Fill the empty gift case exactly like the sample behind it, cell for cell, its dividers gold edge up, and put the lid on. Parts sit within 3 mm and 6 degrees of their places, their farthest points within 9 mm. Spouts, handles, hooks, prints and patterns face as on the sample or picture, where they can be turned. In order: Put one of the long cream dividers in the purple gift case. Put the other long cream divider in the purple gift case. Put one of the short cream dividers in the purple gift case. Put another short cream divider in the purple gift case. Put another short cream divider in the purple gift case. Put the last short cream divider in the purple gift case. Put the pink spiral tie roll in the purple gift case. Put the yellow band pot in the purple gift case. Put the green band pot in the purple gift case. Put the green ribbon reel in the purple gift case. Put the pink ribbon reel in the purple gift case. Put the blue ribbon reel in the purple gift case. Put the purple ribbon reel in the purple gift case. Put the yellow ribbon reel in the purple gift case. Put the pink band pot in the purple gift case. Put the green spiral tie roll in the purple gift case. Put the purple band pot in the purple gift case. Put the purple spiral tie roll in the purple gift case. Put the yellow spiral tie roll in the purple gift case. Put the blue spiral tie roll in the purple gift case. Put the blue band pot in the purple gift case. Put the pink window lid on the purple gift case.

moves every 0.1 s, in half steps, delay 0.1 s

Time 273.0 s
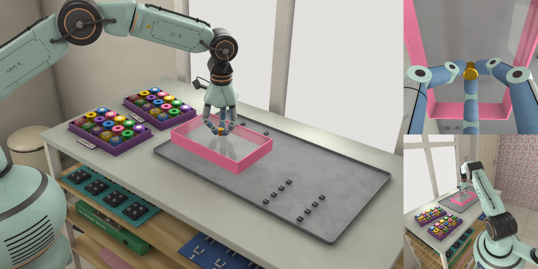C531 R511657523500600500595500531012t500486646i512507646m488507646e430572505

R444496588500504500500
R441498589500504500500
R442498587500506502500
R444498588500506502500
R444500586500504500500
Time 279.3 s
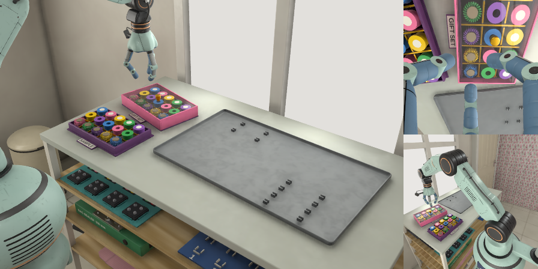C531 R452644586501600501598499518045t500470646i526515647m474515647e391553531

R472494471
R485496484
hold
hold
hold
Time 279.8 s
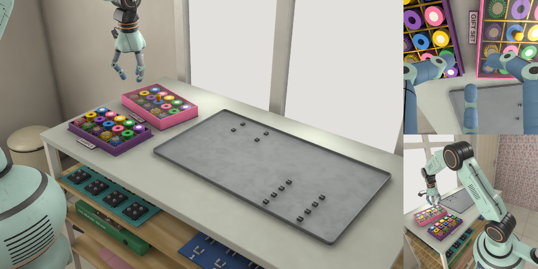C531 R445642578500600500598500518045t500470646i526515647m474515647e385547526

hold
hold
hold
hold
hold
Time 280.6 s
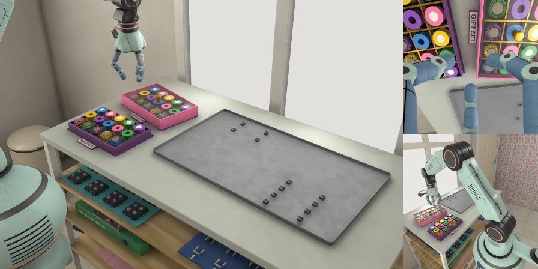C531 R445642579500600500598500518045t500470646i526515647m474515647e385547526

done
